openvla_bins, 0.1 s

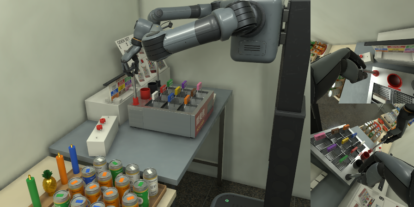R 8 -254 1676, 11 80 59, -25 60 -76, 10, tips 17 33 124, 25 60 126, 6 59 125, -13 40 66. L -106 -151 1454, 27 85 45, 91 -37 17, 10, tips 17 -34 124, 25 -61 125, 6 -60 125, -13 -40 67. Base. Camera 741, -5 -91 -40

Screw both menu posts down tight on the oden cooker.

128 127 128 126 101 116 20 128 125 128 128 128 128 128 127 128 128 128 128 128 128 128 127 97 114 20 128 131 127 128 128 128 128 130 128 128 128 128 128 128 128
